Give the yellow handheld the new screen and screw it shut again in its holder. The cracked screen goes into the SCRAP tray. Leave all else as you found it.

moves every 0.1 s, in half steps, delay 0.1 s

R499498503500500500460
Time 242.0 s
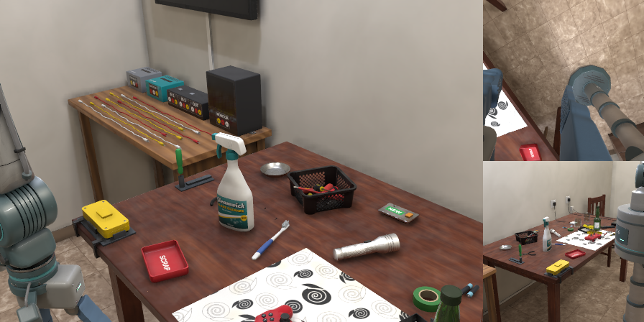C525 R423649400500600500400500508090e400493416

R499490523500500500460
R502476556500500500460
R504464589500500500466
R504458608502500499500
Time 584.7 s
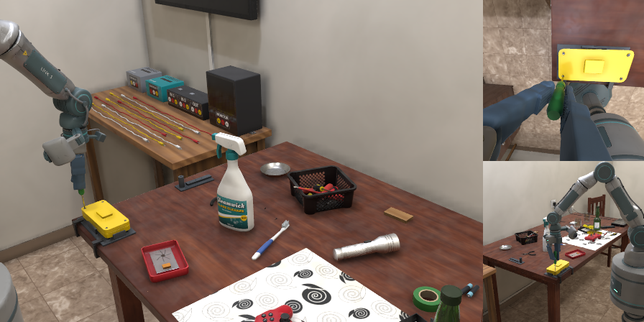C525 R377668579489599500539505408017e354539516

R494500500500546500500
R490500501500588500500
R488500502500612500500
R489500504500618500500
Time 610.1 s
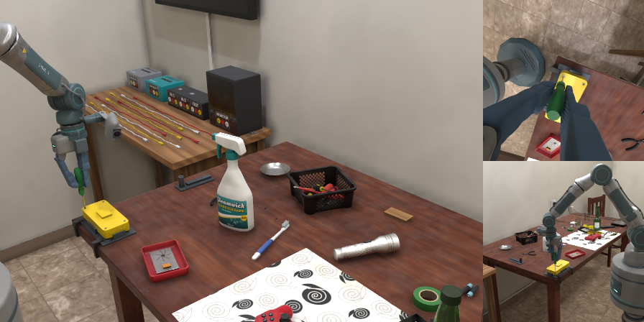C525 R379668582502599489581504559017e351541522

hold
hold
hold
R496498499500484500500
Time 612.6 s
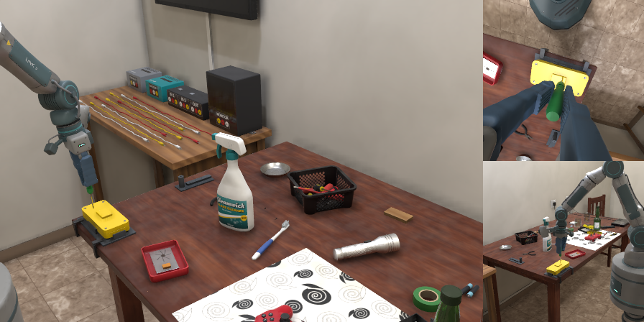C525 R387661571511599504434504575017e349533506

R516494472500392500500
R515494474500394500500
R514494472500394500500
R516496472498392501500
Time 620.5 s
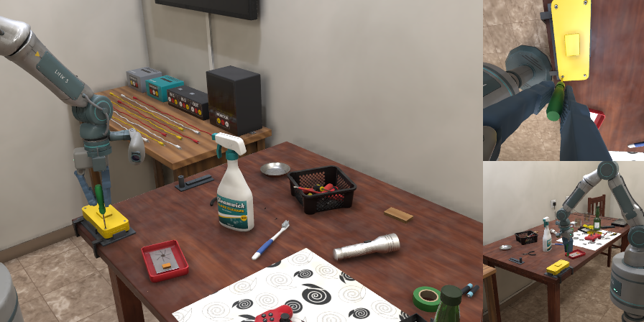C525 R401668552497599490599505516017e361536506

R492500490498620501500
R493494492498584501500
R497488497498528501500
R501484502498464501500
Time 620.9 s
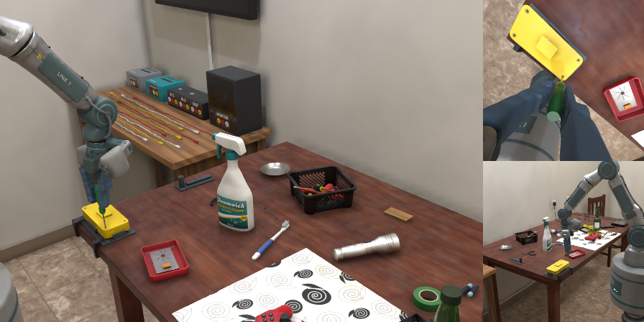C525 R400668551491599494587505451017e362536505

R501486504500414500500
R502492506500384500500
R500494506502376499500
R499494509502378499500
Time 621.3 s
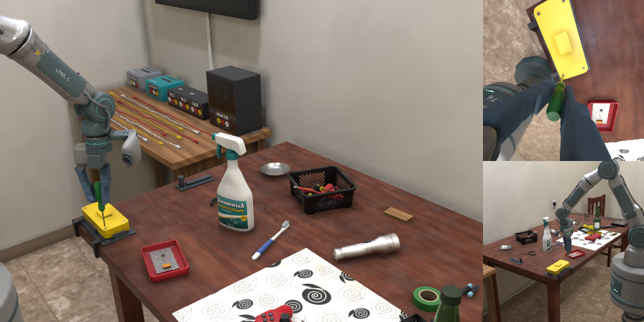C525 R401666552496599489599505510017e361536506

R496494508502378499500
R494494506502376499500
R493494504502376499500
R493494504502378499500
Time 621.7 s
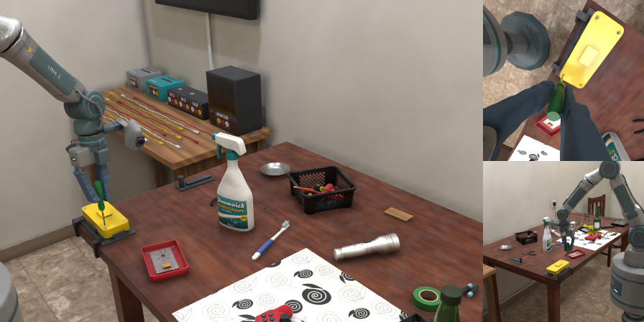C525 R400665554506599490557504582017e358534505

R490494503500378500500
R490496501500376500500
R489496499501376502500
R491498497501378502500
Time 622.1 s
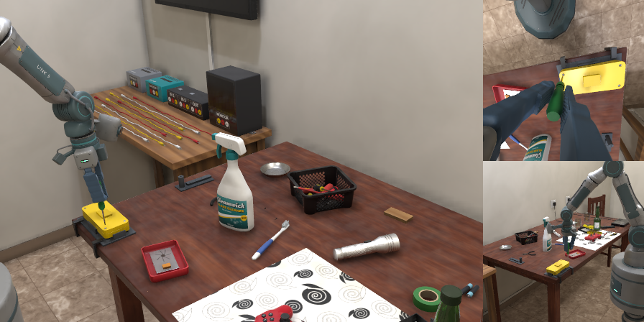C525 R399665555512599499474505596017e354532502

R490498495500380500500
R492498494500382500500
R491496492500384500500
R493498492501386502500
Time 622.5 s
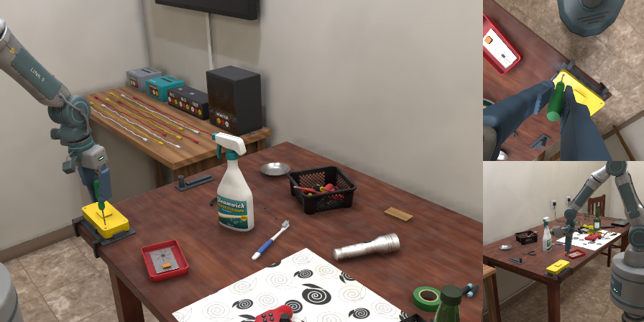C525 R397665554509599507411505545017e353531498

R495498491501386502500
R497498490500386500500
R499496490500384500500
R499496490500382500500
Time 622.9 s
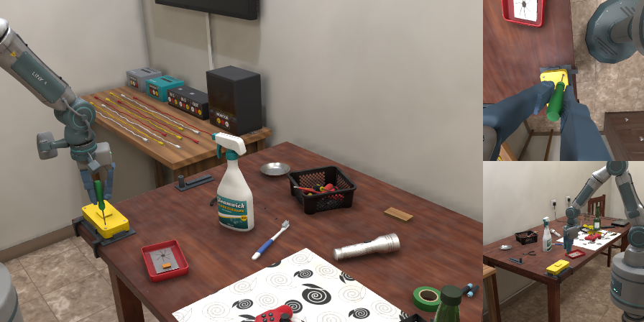C525 R397665553501599512406505468017e355530496

R503498491500380500500
R503498491499376498500
R504498492499376498500
R504498494499384498500
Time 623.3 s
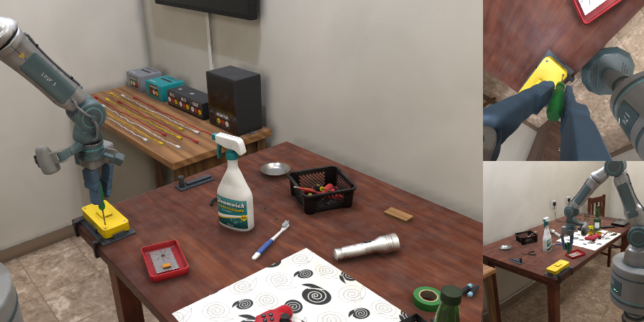C525 R398665551492599508462505407017e358532497

R503498497500424500500
R501498497500468500500
hold
hold
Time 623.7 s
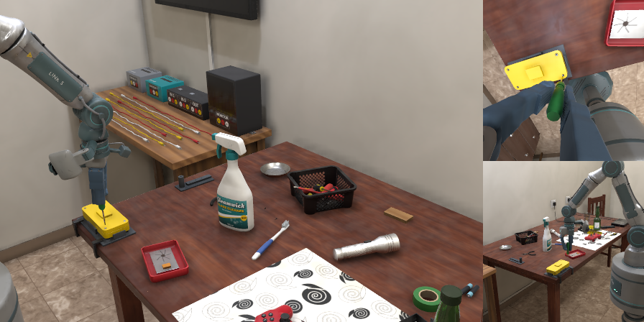C525 R398665551489599504506504400017e360533499

hold
hold
R497496499500498500500
hold
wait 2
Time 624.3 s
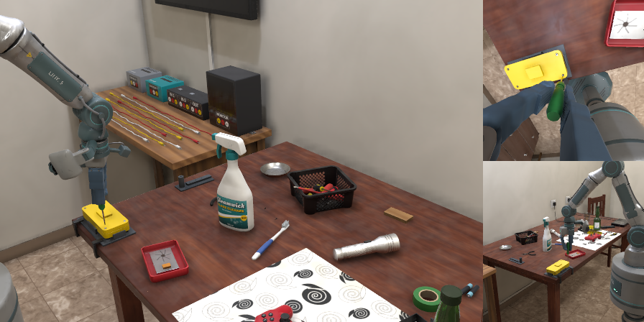C525 R398665551489599504507504400017e360533499

R497506499
R495512497499500498500
R495514497
R497508499
R499504498
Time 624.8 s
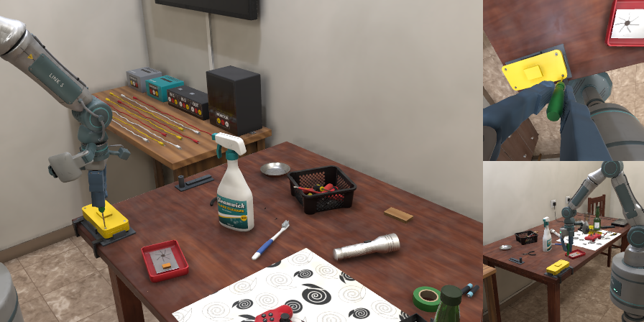C525 R398667551490599503507504400017e361534500

R499504498
hold
R497500499
hold
